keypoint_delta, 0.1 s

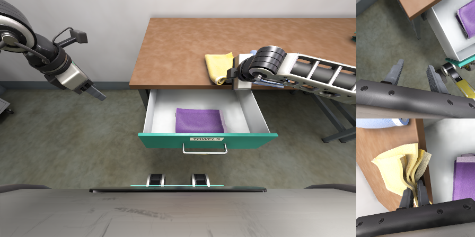R 218 338 413, -1 76 65, 3 65 -76, 10. L -274 286 287, 7 97 25, 72 13 -68, 53. Base. Head 0 58. Camera 1179, 0 85 53, 100 0 0

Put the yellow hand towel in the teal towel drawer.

R496460506504511488504503494 L500500500 B500500500 E500500
